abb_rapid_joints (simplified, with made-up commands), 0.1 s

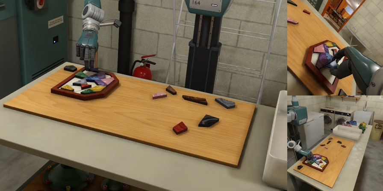R joints 70 91 -100 118 -137 16 -142, 463 -320 62, 22 7 -97, 92 32 23, 25, tips 15 27 124, 24 66 125, 6 67 125, -10 42 60, -21 40 55. Torso joints 745. Base. Camera 1771 382 656, -85 -31 -43, -37 93 7
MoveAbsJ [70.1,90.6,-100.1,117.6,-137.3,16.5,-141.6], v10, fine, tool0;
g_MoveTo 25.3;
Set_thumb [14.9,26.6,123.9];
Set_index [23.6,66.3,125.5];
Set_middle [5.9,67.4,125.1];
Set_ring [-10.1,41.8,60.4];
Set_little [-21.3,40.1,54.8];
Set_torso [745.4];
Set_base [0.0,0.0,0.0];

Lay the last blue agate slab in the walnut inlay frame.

MoveAbsJ [70.1,90.6,-100.0,117.8,-137.7,16.7,-141.2], v20, fine, tool0;
g_MoveTo 9.8;
Set_thumb [15.0,30.1,123.2];
Set_index [23.1,64.2,125.1];
Set_middle [6.1,65.6,124.0];
Set_ring [-10.2,41.8,60.3];
Set_little [-20.9,40.2,54.9];
